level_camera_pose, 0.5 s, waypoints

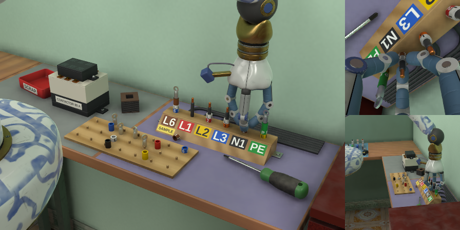R 157 470 826, 0 100 0, 31 0 95, 12, tips 0 -14 146, 12 7 145, -12 7 145. Base. Camera 1243, 0 48 88, 100 -1 0
R539618457500600500531500595012t500500500i500500500m500500500 B500500500

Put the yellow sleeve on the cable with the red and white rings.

R537605456500600500531500595016t500498501i502501501m497501501
